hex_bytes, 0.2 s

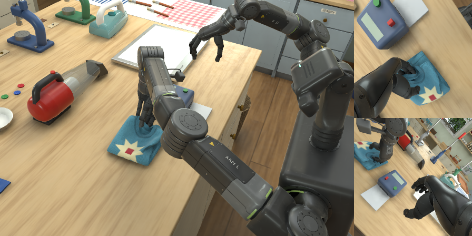R 147 577 995, 0 100 0, -99 0 13, 65, tips 15 7 124, 21 87 126, 4 87 125, -12 88 122, -28 90 109. L -54 713 771, -27 70 -66, -27 -72 -64, 35, tips 15 -21 124, 21 -72 125, 4 -72 125, -13 -72 122, -28 -75 109. Camera 1649, 5 66 75, 100 -7 0

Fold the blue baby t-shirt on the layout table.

8008008008008008005158008008008008008008008008008008008008008008007FF7B27B58AA7F97FCA08800800800800800800800800800800800800800800800
